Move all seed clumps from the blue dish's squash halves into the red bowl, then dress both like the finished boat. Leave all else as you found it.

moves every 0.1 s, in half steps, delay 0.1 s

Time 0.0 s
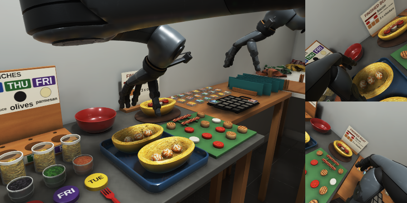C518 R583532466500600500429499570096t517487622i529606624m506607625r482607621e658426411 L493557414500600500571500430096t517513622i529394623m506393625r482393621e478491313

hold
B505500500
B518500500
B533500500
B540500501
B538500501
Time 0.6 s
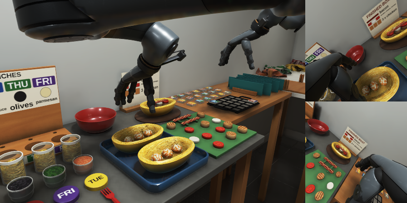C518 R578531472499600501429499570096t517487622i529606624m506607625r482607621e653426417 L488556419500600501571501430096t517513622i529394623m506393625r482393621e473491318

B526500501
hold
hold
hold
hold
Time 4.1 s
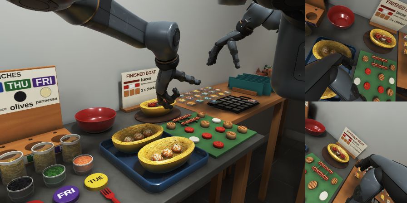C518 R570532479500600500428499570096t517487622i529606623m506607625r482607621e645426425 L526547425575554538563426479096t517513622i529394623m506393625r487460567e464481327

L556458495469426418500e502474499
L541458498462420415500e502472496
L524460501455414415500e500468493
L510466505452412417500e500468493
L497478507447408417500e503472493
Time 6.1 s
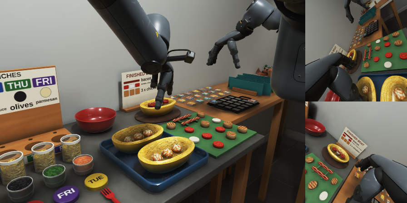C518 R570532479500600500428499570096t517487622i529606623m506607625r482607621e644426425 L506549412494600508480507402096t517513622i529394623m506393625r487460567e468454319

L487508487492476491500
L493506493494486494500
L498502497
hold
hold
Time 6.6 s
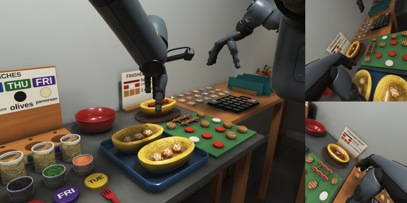C518 R570532479500600500428499570096t517487622i529606623m506607625r482607621e644426425 L504551410501600502496502400096t517513622i529394623m506393625r487460567e468452318

L508508497t500498501i500502501m500502500
L516520492500502500500t500493502i499507501m500508500
L530536483500508500500t500489502i499511501m500512500
L541550479501514502500t500489501i499512500m500512500
L546560475501518502500t500488500i499511500m500512500
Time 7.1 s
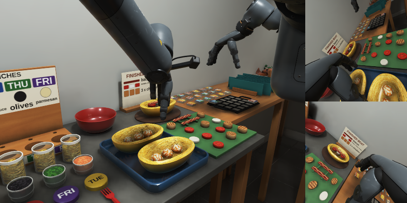C518 R570532479500600500428499570096t517487622i529606623m506607625r482607621e644426425 L509557407500600502492502400084t517504624i528404625m506403625r487460567e467457319

L544562476500520500500t500490500i499512500m500512500e491552520
L534556483500516500500t500490500i499512500m500512500e494548516
L523548488500510500500t500489500i499512500m500512500e495544510
L512536492500506500500t500490500i500505500m500507500e497534507
L505522497t500491500i500505500m500505500
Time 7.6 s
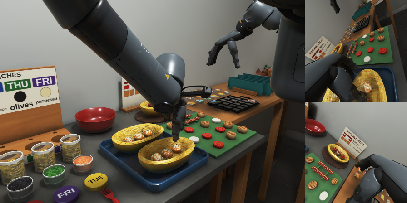C518 R570532479500600500428499570096t517487622i529606623m506607625r482607621e644426424 L518571403500600502479502402053t517490624i526421625m506420625r487460567e464471323

L502510499t500499500r500500499
Lt500489498i499509499m500508498r500500498
L500500500t500498500i500501500m500502500r500499500
Lt500490498i500504499m500505499r500499499
Lt500503500i500497500m500498501r500500501
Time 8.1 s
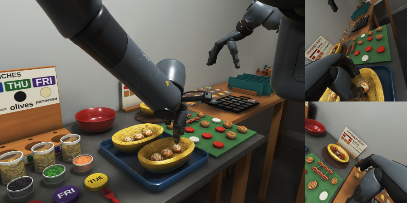C518 R570532479500600500428499570096t517487622i529606623m506607625r482607621e644426425 L519574402500600502478502403034t517478623i526428624m506428624r487460566e464474323

L499506498
L499514498
L501522497
L500528496
L498528494
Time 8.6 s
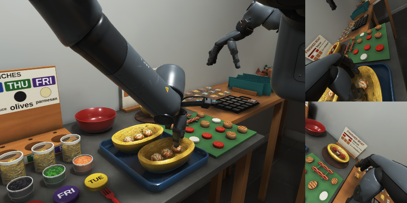C518 R570532479500600500428499570096t517487622i529606623m506607625r482607621e644426425 L519578402500600502478502403038t517480623i526426624m506427625r487460567e464477323

L498522489
L496514479
L493508471
L496506479
L500508496
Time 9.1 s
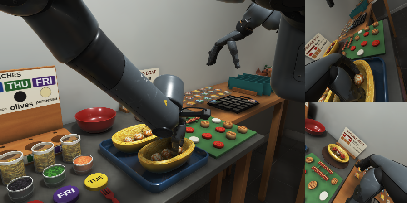C518 R570532479500600500428499570096t517487622i529606623m506607625r482607621e644426425 L518582397500600502478502403038t517480623i526426624m506426625r487460567e463482319

L500514507
L502518511
L503514508
Lt500500501
Lt500498500i500502500m500502500
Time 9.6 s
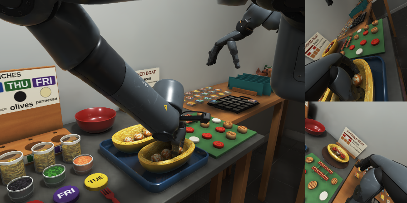C518 R570532479500600500428499570096t517487622i529606623m506607625r482607621e644426425 L518585399500600502478502403037t516480623i526426624m506428624r487460567e463484320

L500504500t500495500i500504500m500504500
Lm500505500
Li500504500m500505500
Lt501496500i500504500m500505500
Lt501495500i500504500m500505500
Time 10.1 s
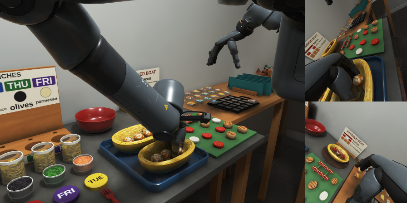C518 R570532479500600500428499570096t517487622i529606623m506607625r482607621e644426425 L518585398500600502478502403030t516479623i526431624m506433624r487460567e463484320

Li500504500m500505500
Lt501499500i500499500m500501500
Lt501495499i500501500m500501499r500500499
Lt501491498i500502499m500502498r500500497
hold
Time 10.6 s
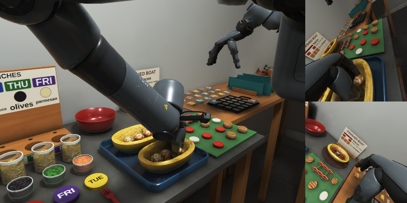C518 R570532479500600500428499570096t517487622i529606623m506607625r482607621e644426425 L518585398500600502478502403027t516478624i525433625m506436624r487460566e463484320

Lt501491498i500503499m500503499r500500497
Lt501492499i500504500m500502500r500500497
Lr500500497
Li500504499r500500497
L501500502t501492499i500505499m500503500r500500497
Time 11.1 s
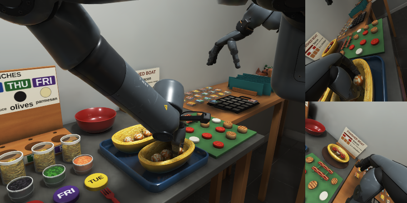C518 R570532479500600501428499570096t517487622i529606623m506607625r482607621e644426425 L518585398500600502478502403024t516476623i525433625m506437624r487460561e463484320

L498488501
L498470501m500503499r500499498
L496442505e499442498
L490424511500498500500e502424499
L465434534502492499500m500502499r500499499e504436500
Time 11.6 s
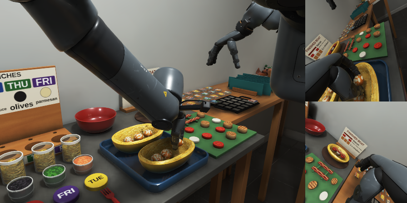C518 R570532479500600500428499570096t517487622i529606623m506607625r482607621e644426425 L517576399500600502478502403023t517475623i525433625m506438624r487459558e463478320

L441458557504488500500e505462508
L425482569504484500500
L420494572504482500500t500493499r500499499
L420500572507480500500
L424500570507478500500
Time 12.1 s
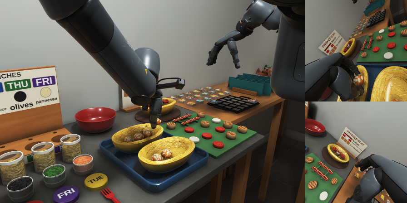C518 R570532479500600501428499570096t517487622i529606623m506607625r482607621e644426425 L502568413500600505490505401023t516475623i525433625m506438624r487458557e464469322

L424500570507476500500
L424500570508476502500e504516533
L424500570508476502500e506520536
L422502571507478500500e508522538
L422502571506480501500
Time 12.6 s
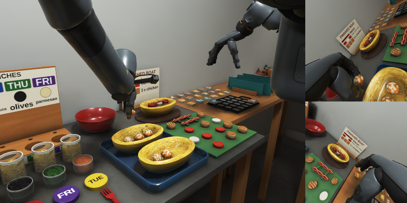C518 R570532479500600500428499570096t517487622i529606623m506607625r482607621e644426424 L478568435498599512513512402023t516475623i525433625m506438624r486457557e465474331

L424500570506480501500
L427502568506484501500
L430502566506486501500
L440502555
L451502543
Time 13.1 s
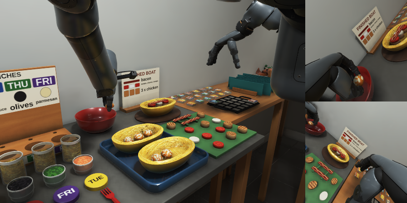C518 R570532479500600501428499570096t517487622i529606623m506607625r482607621e644426425 L458569454496599516528516405023t516475623i525433625m506438624r486457557e469479344

L466500531501498502500
L480500520
L489498509
hold
hold
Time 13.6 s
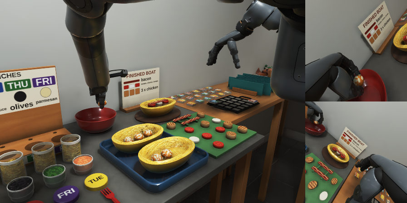C518 R570532479500600500428499570096t517487622i529606623m506607625r482607621e644426425 L451568460495599516529517406023t516475623i525433625m506438624r486457557e474481353

hold
L500514500
L501530502
L502548503
L501558502
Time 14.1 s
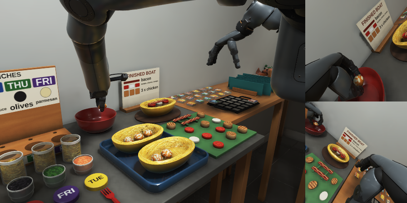C518 R570532479500600500428499570096t517487622i529606623m506607625r482607621e644426425 L451573461495599516529517406023t516475623i525433625m506438624r486457557e474484353

L500560500
L500552500
L500544500
L500534500
L500524500
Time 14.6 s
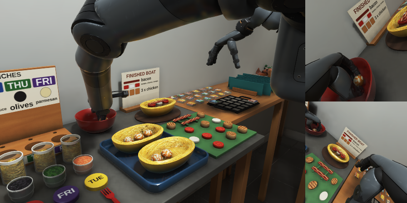C518 R570532479500600500428499570096t517487622i529606623m506607625r482607621e644426425 L451586461495599516529517406023t516475623i525433625m506438624r486457557e478498355

L499516498t501495499m500501500
Lt500498500i500502500
Lt500501500i500499500m500499500
Lt500502500i500499500m500499500
Lt500502500i500498500m500498500
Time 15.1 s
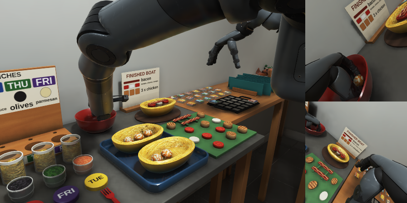C518 R570532479500600500428499570096t517487622i529606623m506607625r482607621e644426425 L451590461495599516529517406024t516475624i525432625m506437625r486457557e480502355

Lt500503500i500498500m500497500
Lt500507500i501495500m500492500r500501502
Lt501508500m500491500r500501505
Lt501508500r500502506
L500502500r500502506
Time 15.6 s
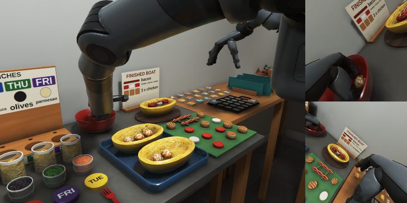C518 R570532479500600500428499570096t517487622i529606623m506607625r482607621e644426425 L451590461495599516529517406037t516481623i526426625m506428625r487458560e480502355

Lt501505500r500501505
L500502500500502500500
Lr500500502
Lt500503501
hold
L501500502t500502501
L501490502
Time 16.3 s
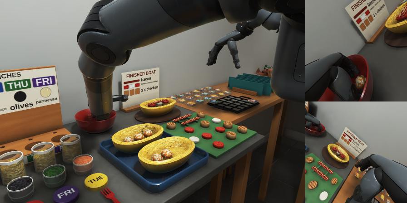C518 R570532479500600500428499570096t517487622i529606623m506607625r482607621e644426425 L451590461495599516528517406041t517483623i526426625m506426625r487460566e480502356

L500472500
L500444500t500499500
L503422498t500496500
L517418482500502500500
L532428465497506499500e470412464
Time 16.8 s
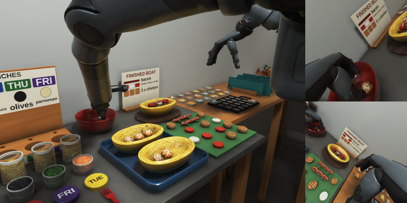C518 R570532479500600500428499570096t517487622i529606623m506607625r482607621e644426425 L451579461495599516528517406041t517483624i526426625m506426625r487460566e475491354

L548454445494510499500
L560478431494512499500
L569496425494512499500
L569500425494514499500
L569502425492516498500
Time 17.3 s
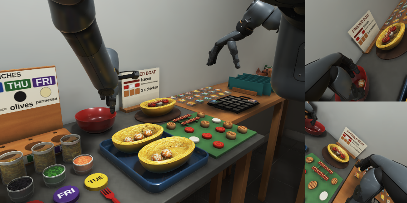C518 R570532479500600500428499570096t517487622i529606623m506607625r482607621e644426425 L465568446496599514520514403039t517481624i526426625m506426625r487460566e467476339

L568504424492516498500e491472460
L569504425492516498500
L569502425492516498500
L568502424493516500500
L568504424493514500500
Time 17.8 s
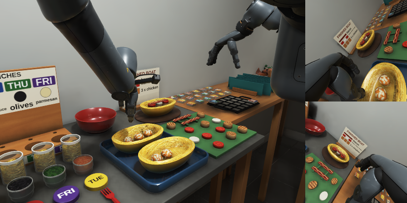C518 R570532479500600500428499570096t517487622i529606623m506607625r482607621e644426425 L484568425499600508506508400038t517481624i526426625m506426625r487460566e465470326

L568504424494512499500
L566502425494512499500e499490465
L564504429494510499500e500494469
L561508432494508499500e499502472
L550516444e498514478
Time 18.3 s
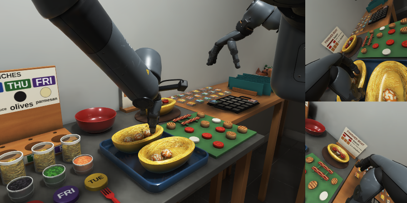C518 R570532479500600500428499570096t517487622i529606623m506607625r482607621e644426425 L502568405499600503495503400038t517481624i526426625m506426625r487460566e464468315

L536522460
L521524477
L508522490
L503512498
L502504499
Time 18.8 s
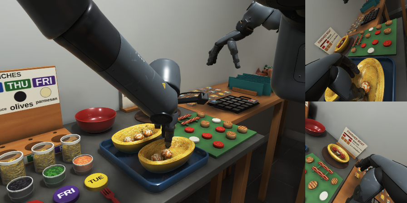C518 R570532479500600500428499570096t517487622i529606623m506607625r482607621e644426425 L511573395500600502493502400038t517481624i526426625m506426625r487460566e463474312

L500500500500502500500
hold
hold
hold
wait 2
L498500501
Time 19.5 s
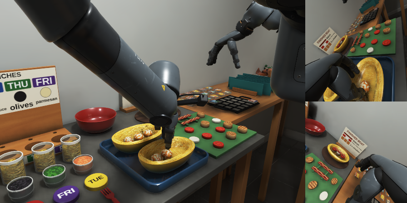C518 R570532479500600500428499570096t517487622i529606623m506607625r482607621e644426425 L511574395500600502492502400038t517481624i526426625m506426625r487460566e463474312

hold
hold
hold
L501510497
L501522494500498500500
L500530496
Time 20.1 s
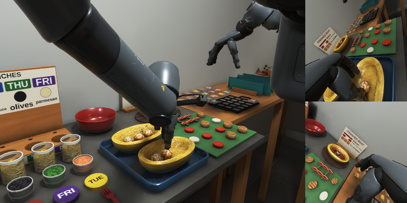C518 R570532479500600500428499570096t517487622i529606623m506607625r482607621e644426425 L511575395500600502492502400038t517481624i526426625m506426625r487460566e463475312

L501536497
L502534499
L499528498
L499520498e501512509
L502512499e500504507
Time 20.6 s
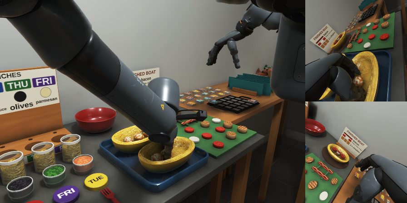C518 R570532479500600500428499570096t517487622i529606623m506607625r482607621e644426425 L511583394500600502493502400038t517481624i526426625m506426625r487460566e463483312

L500506500m500499500e501508502
Le500504500
Lt500495499i499507499m500505500
Lm500505500
Lt500495500i499506500m500505500
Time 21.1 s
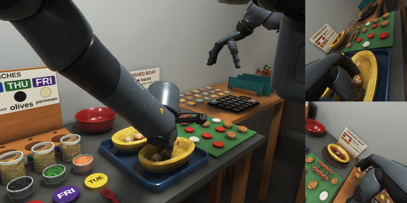C518 R570532479500600500428499570096t517487622i529606623m506607625r482607621e644426425 L511584394500600502493502400037t517480624i526427625m506427625r487460566e463483314

Li500505500m500505500
Lt500499500i500501500m500501500
Lt500496499i500501499m500501499
Lt501491498i500502499m500502499r500500497
hold
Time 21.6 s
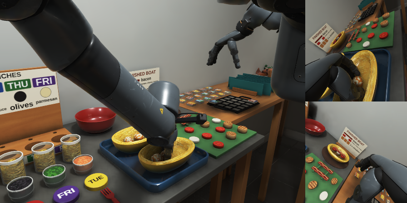C518 R570532479500600500428499570096t517487622i529606623m506607625r482607621e644426425 L511585394500600502493502400031t517479624i525432624m506432624r487460566e463483314

Li500504499m500504499r500500497
Lr500500497
Lr500500497
Lt500492499r500500497
Lr500500497
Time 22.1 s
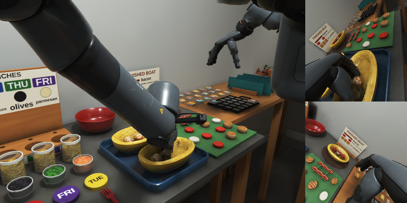C518 R570532479500600500428499570096t517487622i529606623m506607625r482607621e644426425 L511585394500600502493502400028t517477623i525433624m506432624r487460561e463483314

L500494500
L500480500
L498456504r500499498
L494430506500498500500
L478428521502496499500
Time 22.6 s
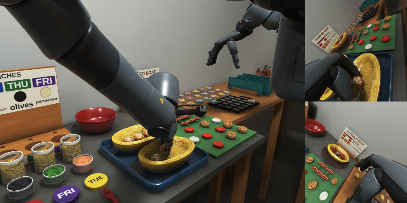C518 R570532479500600500428499570096t517487622i529606623m506607625r482607621e644426425 L511578395500600502493502400028t517477623i525433624m506432625r487459558e463479312

L452448545503494501500r500498499
L431472563504490500500e503468524
L423490573504488500500e500488531
L423498573506486501500e499508529
L422500571508484502500e499514529
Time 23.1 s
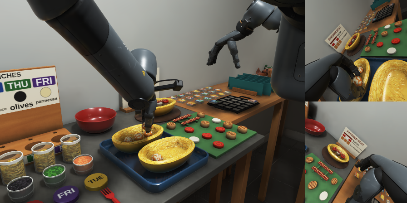C518 R570532479500600501428499570096t517487622i529606623m506607625r482607621e644426425 L495568409500600505502505400028t517477623i525433624m506432625r486457556e464469315

L422498571508484502500
L424500570507484500500
L424500570507484500500
L424502570507484503500
L424502570507484503500
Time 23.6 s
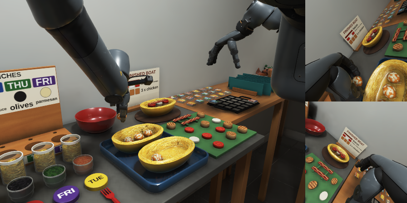C518 R570532479500600501428499570096t517487622i529606623m506607625r482607621e644426425 L473568429498599511517511402028t517477623i525433624m506432625r486457556e464473325

L422500571508486502500
L424500567506488501500
L428500565506490501500e520514561
L434500561504492502500e521512563
L445502552
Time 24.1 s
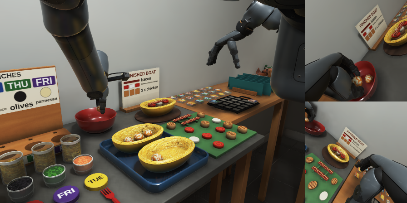C518 R570532479500600501428499570096t517487622i529606623m506607625r482607621e644426425 L454568446496599516527516405028t517477623i525433624m506432625r486457556e467478339

L460502537
L473500524
L484498512
hold
hold
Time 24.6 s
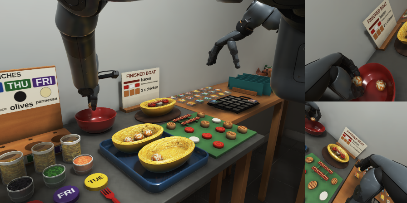C518 R570532479500600500428499570096t517487622i529606623m506607625r482607621e644426424 L444568456495599516529517406028t517477623i525433624m506432625r486457556e472480350

hold
L500502500
hold
L500512500
L500528500
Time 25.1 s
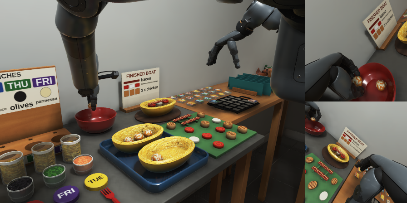C518 R570532479500600500428499570096t517487622i529606623m506607625r482607621e644426424 L444569456495599516529517406028t517477623i525433624m506432625r486457556e472481350

L502546499502500499500
L500556500
L500558500
L500552500500500500500
L500542500
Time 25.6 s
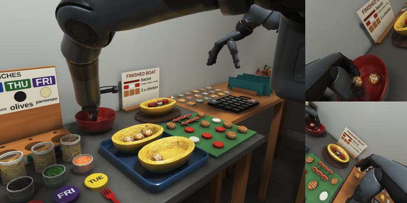C518 R570532479500600500428499570096t517487622i529606623m506607625r482607621e644426424 L444582456495599516529517406028t517477623i525433624m506432625r486457556e474493351

L500532500
L502524499
L500516500t500495499i500502500
L500506500t500498500i500501500m500501500
Lt500501500i500499500m500499500
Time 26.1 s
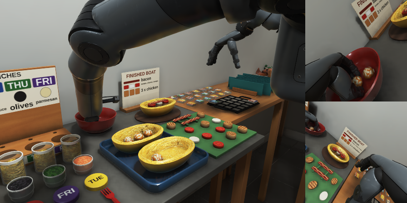C518 R570532479500600500428499570096t517487622i529606623m506607625r482607621e644426424 L444589456495599516529517406028t517477623i525433624m506432625r486457556e477501352

Lt500501500i500499500m500499500
Lt500502500i500498500m500498500
Lt500502500i500497500m500497500
Lt500503500i500497500
Lt500501500i500496500m500497500r500501504
